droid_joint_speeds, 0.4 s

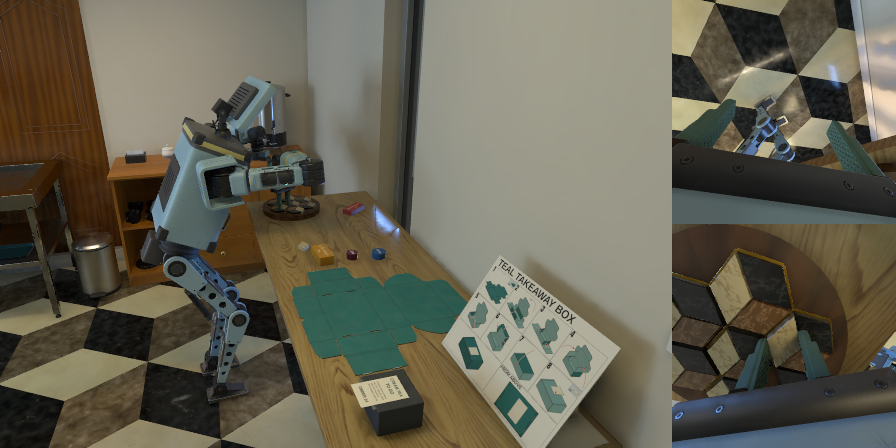R joints 122 20 -96 122 -88 83 -14, 352 -35 47, 0 0 -100, -91 -43 0, 35. L joints 109 84 -75 135 95 -96 -81, 342 362 87, 0 0 -100, 74 -67 0, 110. Torso joints 410. Base. Camera -245 -2091 880, 35 85 -40, 92 -38 0

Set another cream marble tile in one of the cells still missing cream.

[0.00, 0.00, 0.00, 0.00, 0.00, 0.00, 0.00, 0.55, 0.00, 0.00, 0.00, 0.00, 0.00, 0.00, 0.00, 0.00, 0.000, 0.000, 0.000, 0.000]
